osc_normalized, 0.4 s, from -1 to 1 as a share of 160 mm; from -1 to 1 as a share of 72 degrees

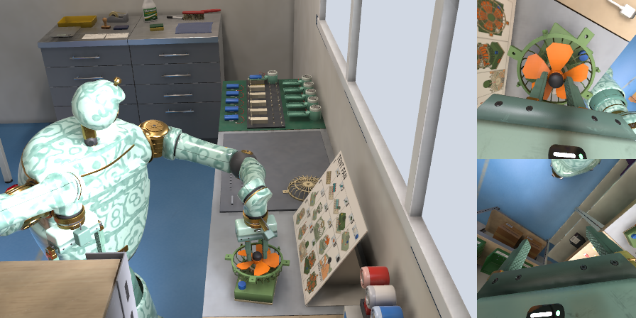R 379 -260 277, 0 0 -100, 0 100 0, 110. L 582 164 112, 1 0 -100, -67 -75 -1, 35. Base. Camera 1301 -754 1113, -56 66 -50, 78 63 -3

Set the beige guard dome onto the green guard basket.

[0.000, 0.000, 0.000, 0.000, 0.000, 0.000, -1.00, -0.063, 0.120, 0.310, -0.002, -0.007, 0.049, 0.37, 0.000, 0.000, 0.000]
